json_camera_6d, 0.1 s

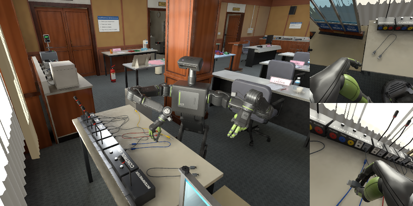R 1 259 1313, 2 97 25, -96 9 -27, 9, tips 15 30 125, 24 54 126, 6 52 126, -10 42 56, -22 42 51. L 454 146 1061, -18 62 77, 39 -67 63, 96, tips 15 12 123, 23 -106 124, 6 -106 125, -10 -40 66, -21 -39 60. Base. Camera 1642, 0 -91 -40
{"right": {"position": [0.001, 0.259, 1.313], "rotation": [0.282, 0.236, -0.930, -0.959, 0.092, -0.267], "gripper": 0.009, "thumb": [0.015, 0.030, 0.125], "index": [0.024, 0.054, 0.126], "middle": [0.006, 0.052, 0.126], "ring": [-0.010, 0.042, 0.056], "little": [-0.022, 0.042, 0.051]}, "left": {"position": [0.454, 0.146, 1.061], "rotation": [-0.904, -0.411, 0.118, 0.387, -0.670, 0.633], "gripper": 0.096, "thumb": [0.015, 0.012, 0.123], "index": [0.023, -0.106, 0.124], "middle": [0.006, -0.106, 0.125], "ring": [-0.010, -0.040, 0.066], "little": [-0.021, -0.039, 0.060]}, "base": [0.000, 0.000, 0.000]}

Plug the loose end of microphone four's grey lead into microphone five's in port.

{"right": {"position": [-0.032, 0.255, 1.322], "rotation": [-0.014, 0.256, -0.967, -0.999, -0.041, 0.004], "gripper": 0.000, "thumb": [0.017, 0.050, 0.118], "index": [0.021, 0.043, 0.122], "middle": [0.005, 0.043, 0.121], "ring": [-0.011, 0.043, 0.056], "little": [-0.021, 0.041, 0.052]}, "left": {"position": [0.454, 0.146, 1.061], "rotation": [-0.904, -0.410, 0.119, 0.387, -0.670, 0.634], "gripper": 0.096, "thumb": [0.015, 0.012, 0.123], "index": [0.023, -0.106, 0.124], "middle": [0.005, -0.106, 0.125], "ring": [-0.010, -0.040, 0.066], "little": [-0.021, -0.039, 0.060]}, "base": [0.000, 0.000, 0.000]}
